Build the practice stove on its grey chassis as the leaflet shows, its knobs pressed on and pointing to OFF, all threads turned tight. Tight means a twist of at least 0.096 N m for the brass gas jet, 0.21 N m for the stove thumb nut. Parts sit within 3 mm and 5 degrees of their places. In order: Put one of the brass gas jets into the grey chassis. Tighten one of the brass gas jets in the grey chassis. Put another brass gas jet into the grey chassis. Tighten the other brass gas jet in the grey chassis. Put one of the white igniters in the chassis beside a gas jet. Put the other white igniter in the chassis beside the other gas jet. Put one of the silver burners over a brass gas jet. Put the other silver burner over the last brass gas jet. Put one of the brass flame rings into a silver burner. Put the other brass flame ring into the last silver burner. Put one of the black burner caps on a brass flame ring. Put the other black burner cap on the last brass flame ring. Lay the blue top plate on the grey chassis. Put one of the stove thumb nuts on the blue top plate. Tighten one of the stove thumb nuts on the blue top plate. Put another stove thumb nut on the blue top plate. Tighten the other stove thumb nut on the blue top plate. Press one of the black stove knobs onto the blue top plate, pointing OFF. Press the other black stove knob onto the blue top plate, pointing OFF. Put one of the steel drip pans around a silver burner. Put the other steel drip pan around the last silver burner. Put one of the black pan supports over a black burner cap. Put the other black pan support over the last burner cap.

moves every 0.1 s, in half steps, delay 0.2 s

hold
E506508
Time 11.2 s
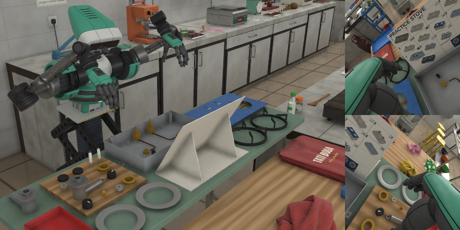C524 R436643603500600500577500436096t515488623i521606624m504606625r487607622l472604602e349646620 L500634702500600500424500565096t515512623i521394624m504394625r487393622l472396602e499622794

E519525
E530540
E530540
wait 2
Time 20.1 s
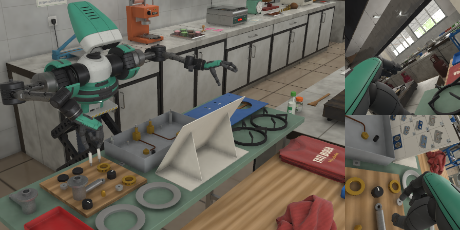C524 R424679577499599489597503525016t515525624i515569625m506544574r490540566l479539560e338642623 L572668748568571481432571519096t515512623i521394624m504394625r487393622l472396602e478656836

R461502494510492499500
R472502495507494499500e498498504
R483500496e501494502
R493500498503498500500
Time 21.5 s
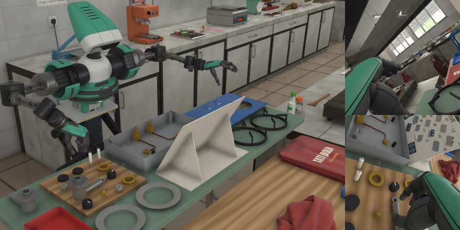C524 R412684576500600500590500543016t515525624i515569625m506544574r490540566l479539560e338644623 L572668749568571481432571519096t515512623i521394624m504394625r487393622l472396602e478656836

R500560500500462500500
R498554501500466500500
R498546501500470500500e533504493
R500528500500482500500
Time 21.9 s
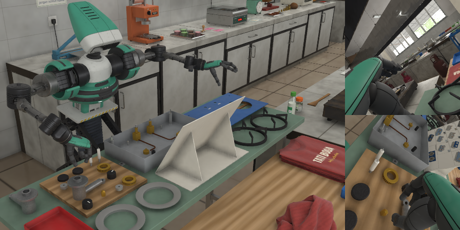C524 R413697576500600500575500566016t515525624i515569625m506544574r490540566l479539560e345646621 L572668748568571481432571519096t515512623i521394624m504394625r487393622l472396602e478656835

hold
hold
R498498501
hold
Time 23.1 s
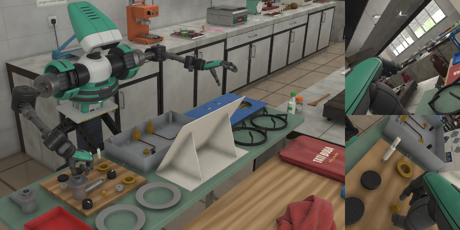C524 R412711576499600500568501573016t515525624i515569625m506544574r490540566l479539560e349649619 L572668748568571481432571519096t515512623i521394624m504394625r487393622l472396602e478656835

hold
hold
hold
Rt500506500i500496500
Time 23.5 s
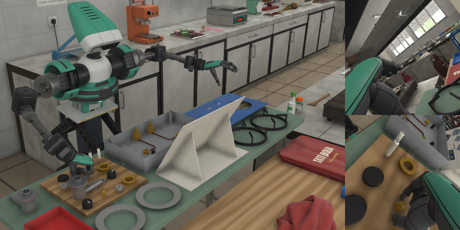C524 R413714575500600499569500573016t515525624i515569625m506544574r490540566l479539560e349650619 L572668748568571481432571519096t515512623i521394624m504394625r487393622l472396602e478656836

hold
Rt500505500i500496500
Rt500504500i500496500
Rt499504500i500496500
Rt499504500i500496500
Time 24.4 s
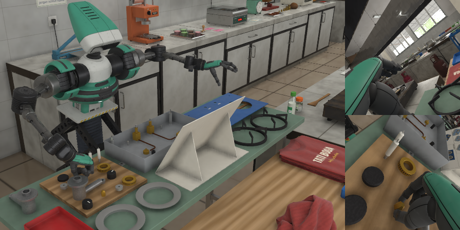C524 R413714576500600499569500573005t515533625i515563626m506543574r490540566l479539560e349650619 L572668748568571481432571519096t515512623i521394624m504394625r487393622l472396602e478656836

Ri502488496m500500497r500500497l501500497
Rm500500497r500500497
Rm500500497l501501498
Rm500500497r500500497l500500498
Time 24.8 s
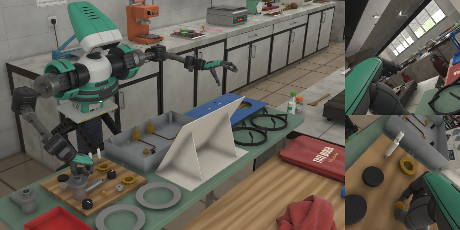C524 R413714575500600499569500573002t515535624i516561625m506544571r491540562l479539556e349650619 L572668748568571481432571519096t515512623i521394624m504394625r487393622l472396602e478656835

hold
Rm500500497r499500497l500500498
hold
Rm500500497r500501498l500501498
hold
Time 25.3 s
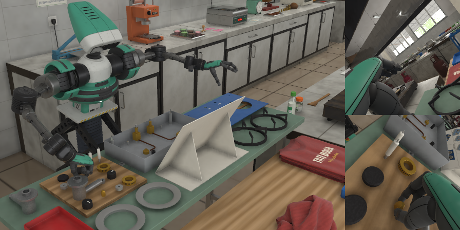C524 R413714575500600499569500573002t515535624i516561625m506544567r490540559l479540554e349650619 L572668748568571481432571519096t515512623i521394624m504394625r487393622l472396602e478656835

R500490500500498500500
R501474502500496500500t503512496m500501498r499501499l500501499
R505454509500488500500
R515436521500478500500e510476499
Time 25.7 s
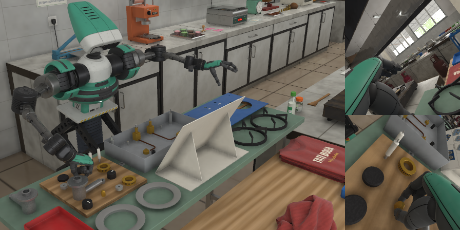C524 R413714575500600499569500573002t515535624i516561625m506544564r490541557l479541552e349650619 L572668748568571481432571519096t515512623i521394624m504394625r487393622l472396602e478656836

R531432540500470500500r500502499e517470499
R545440559501464502500
R555456574501462502500
R558470582501462502500
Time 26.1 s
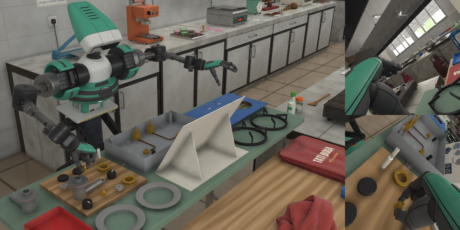C524 R416702580501600499558500582003t516535624i516561625m506545562r490542556l478542551e351646619 L572668748568571481432571519096t515512623i521394624m504394625r487393622l472396602e478656836

R561480585502462499500e531486497
R562488586502460499500e538484499
R564494585500460500500e548490499
R564498585501462502500e555492501
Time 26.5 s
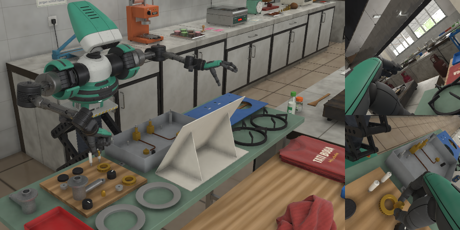C524 R428695596500600499533501595003t516535624i516561625m506545562r490543556l478542551e356642619 L572668748568571481432571519096t515512623i521394624m504394625r487393622l472396602e478656836

R562504586503462500500e559494502
R562506586502462499500e565490506
R562508586502462499500
R562506586502462499500
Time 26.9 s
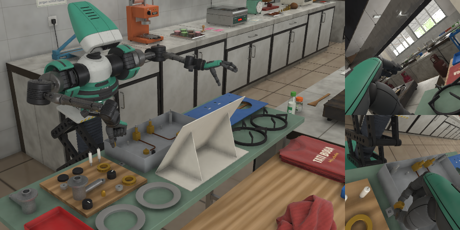C524 R439694612499600499508501600003t516535624i516561625m506545562r490543556l478542551e368640619 L572668748568571481432571519096t515512623i521394624m504394625r487393622l472396602e478656836

R562508586502460499500e581500518
R561510585500460500500e584498526
R561510585500462500500e587500532
R562510586500462500500e587506539
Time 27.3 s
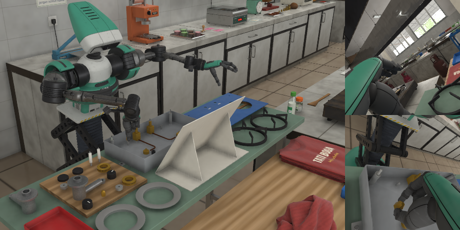C524 R454696632500600500476500597003t516535624i516561625m506545562r490543556l478542551e383640622 L572668748568571481432571519096t515512623i521394624m504394625r487393622l472396602e478657835

R562508586502462499500e588508546
R564508585502462499500e589508556
R561508585500462500500e589510566
R559510583499462498500e585514573
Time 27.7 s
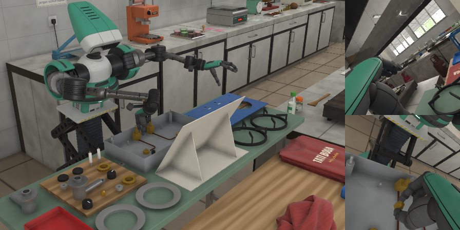C524 R467698650500600500450500586003t516535624i516561625m506545562r490543556l478542551e402640630 L572668748568571481432571519096t515512623i521394624m504394625r487393622l472396602e478656836

R552508574499468498500e570512571
R540506557500474500500e554512564
R525502536500484500500
R511502517502492499500
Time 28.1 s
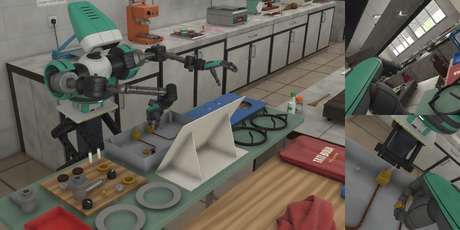C524 R480700668500600500429500570003t516535624i516561625m506545562r490543556l478542551e420643645 L572668748568571481432571519096t515512623i521394624m504394625r487393622l472396602e478656836

hold
hold
hold
R500498500t503512496
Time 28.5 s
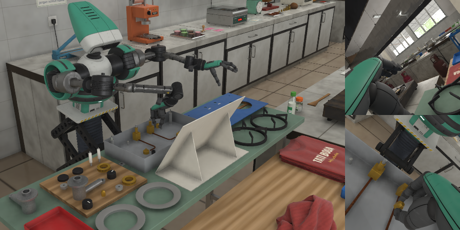C524 R483701672499600501423499564003t516535624i516561625m506545562r490543556l478542551e424645651 L572668748568571481432571519096t515512623i521394624m504394625r487393622l472396602e478656835

hold
R502496499
hold
hold
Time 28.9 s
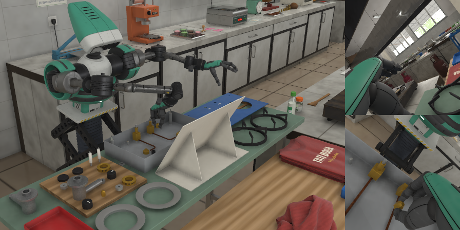C524 R483701672500600501424499564003t516535624i516561625m506545562r490543556l478542551e424644650 L572668748568571481432571519096t515512623i521394624m504394625r487393622l472396602e478656836

hold
B502504500
B509514500
B518528499
R508504504498500501500 B525538499
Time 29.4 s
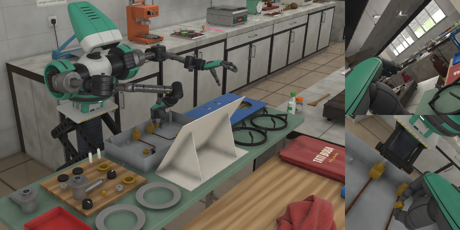C524 R483701672500600501423499564003t516535624i516561625m506545562r490543556l478542551e425644651 L572667748568571481432571519096t515512623i521394624m504394625r487393622l472396602e478656836

B527543500
B525539500
B518529499
B509514499
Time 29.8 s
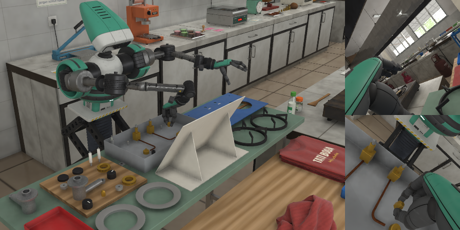C524 R500701677500600500424500565003t516535624i516561625m506545562r490543556l478542551e440644656 L589668753568571481432571519096t515512623i521394624m504394625r487393622l472396602e494656841

hold
hold
hold
R503500500
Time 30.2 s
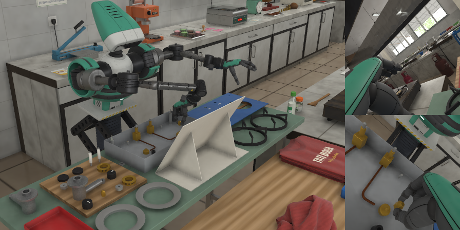C524 R509701680499600500424499565003t516535624i516561625m506545562r490543556l478542551e449644659 L599668756568571481432570519096t515512623i521394624m504394625r487393622l472396602e503656843

hold
hold
hold
hold
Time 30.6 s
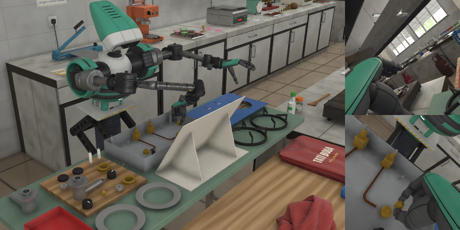C524 R508701680500600500424500565003t516535624i516561625m506545562r490543556l478542551e449644658 L597668756568571481432571519096t515512623i521394624m504394625r487393622l472396602e503656843

hold
hold
R501510502
R503520503
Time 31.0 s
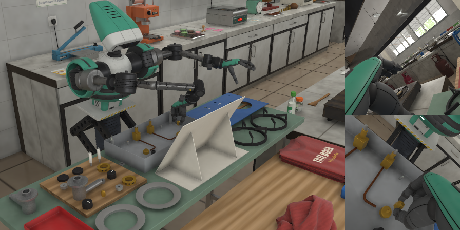C524 R508701680500600500424500565003t516535624i516561625m506545562r490543556l478542551e449644658 L597668756568571481432571519096t515512623i521394624m504394625r487393622l472396602e503656843

R503524503
R501520502
R500512500500496500500
R499504498500492500500
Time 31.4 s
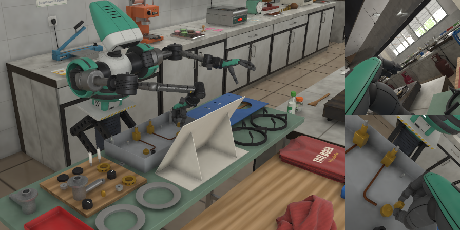C524 R509704680500600500424500565003t516535624i516561625m506545562r490543556l478542551e450646659 L597668756568571481432571519096t515512623i521394624m504394625r487393622l472396602e503656843

hold
hold
hold
hold
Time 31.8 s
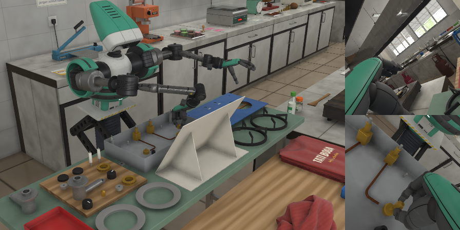C524 R509706680500600500422499562003t516535624i516561625m506545562r490543556l478542551e450647660 L598668756568571481432571519096t515512623i521394624m504394625r487393622l472396602e503656843

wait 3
R500510500
R500518497
R500514497
R500504497
hold
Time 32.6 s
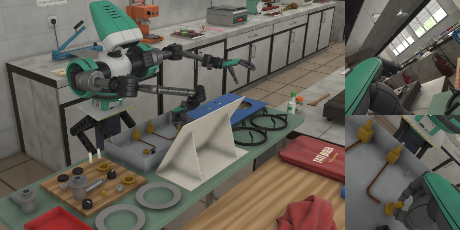C524 R509708680500600500422499562003t516535624i516561625m506545562r490543556l478542551e451649660 L597668756568571481432571519096t515512623i521394624m504394625r487393622l472396602e503656843

hold
R499500498499500498500
R497502497
R497504497
R497504500
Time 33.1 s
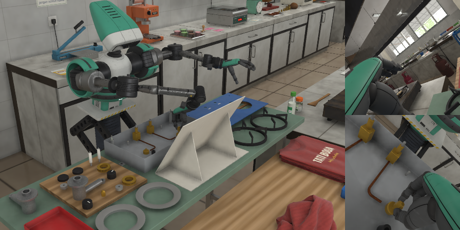C524 R509709679500600500422500562003t516535624i516561625m506545562r490543556l478542551e450649660 L598668756568571481432571519096t515512623i521394624m504394625r487393622l472396602e503656843

R500504500
R502504499
R500504500
R500502503
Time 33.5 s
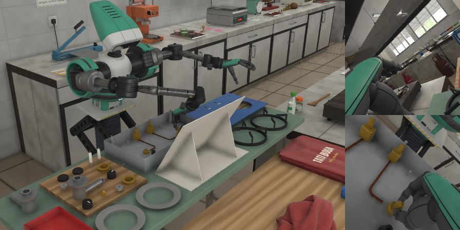C524 R509710679500600500422500562003t516535624i516561625m506545562r490543556l478542551e450649659 L598668756568571481432571519096t515512623i521394624m504394625r487393622l472396602e503656843

R498504501
R500504500
R499504498
R500504500
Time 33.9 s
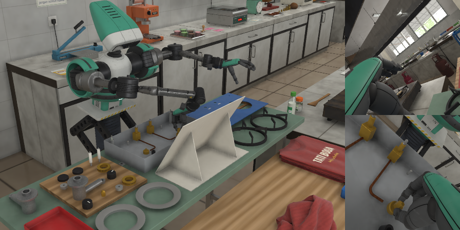C524 R509711679500600500422500562003t516535624i516561625m506545562r490543556l478542551e450650659 L598668756568571481432571519096t515512623i521394624m504394625r487393622l472396602e503656843

hold
hold
R499500498500524500500
R500502500500552500500
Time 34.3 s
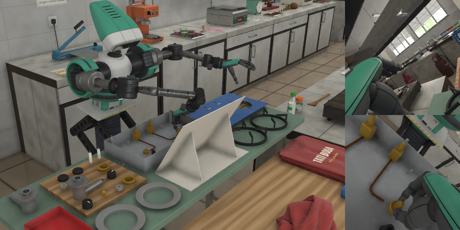C524 R509711679500600500422500562003t516535624i516561625m506545562r490543556l478542551e450650660 L597668756568571481432571519096t515512623i521394624m504394625r487393622l472396602e503656843

R499502498502582499500e450494435
R500500497502602499500
R502500499502612499500e416484419
R502500499502614499500
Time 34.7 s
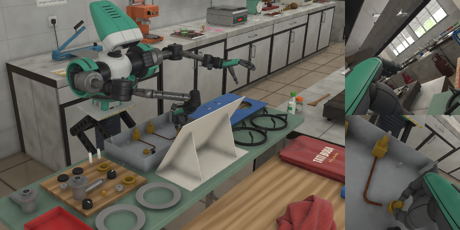C524 R509711679500600500455501589003t516535624i516561625m506545562r490543556l478542551e445650652 L598668756568571481432571519096t515512623i521394624m504394625r487393622l472396602e503656843

R500500500502614499500e414464442
R500500500502612499500
R501500502502606499500e442430481
R503500500502598499500
